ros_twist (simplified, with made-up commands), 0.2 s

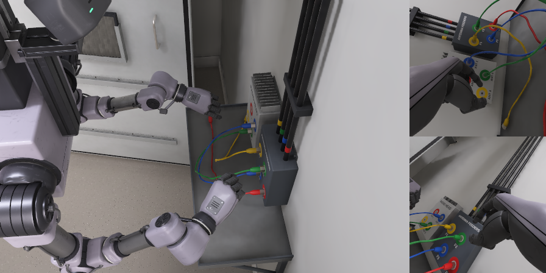R 491 -59 275, 58 60 -55, 34 44 83, 13, tips 15 27 125, 22 67 126, 5 43 74, -11 40 66, -27 38 59. L 481 302 169, 65 22 -72, -61 72 -33, 13, tips 15 -27 124, 22 -66 125, 5 -44 74, -11 -40 66, -27 -38 59. Base. Camera 379 -616 1211, 4 62 -79, 100 -8 -1

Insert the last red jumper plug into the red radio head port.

right_twist: {linear: {x: 0.000, y: 0.000, z: 0.000}, angular: {x: 0.00, y: 0.00, z: 0.00}}
right_gripper: {position: 0.014}
right_thumb: {thumb_x: 0.000, thumb_y: 0.000, thumb_z: 0.000}
right_index: {index_x: 0.000, index_y: 0.000, index_z: 0.000}
right_middle: {middle_x: 0.000, middle_y: 0.000, middle_z: 0.000}
right_ring: {ring_x: 0.000, ring_y: 0.000, ring_z: 0.000}
right_little: {little_x: 0.000, little_y: 0.000, little_z: 0.000}
left_twist: {linear: {x: -0.085, y: 0.118, z: -0.057}, angular: {x: 0.18, y: 0.09, z: 1.11}}
left_gripper: {position: 0.014}
left_thumb: {thumb_x: 0.000, thumb_y: 0.000, thumb_z: 0.000}
left_index: {index_x: 0.000, index_y: 0.000, index_z: 0.000}
left_middle: {middle_x: 0.000, middle_y: 0.000, middle_z: 0.000}
left_ring: {ring_x: 0.000, ring_y: 0.000, ring_z: 0.000}
left_little: {little_x: 0.000, little_y: 0.000, little_z: 0.000}
cmd_vel: {linear: {x: 0.000, y: 0.000}, angular: {z: 0.00}}
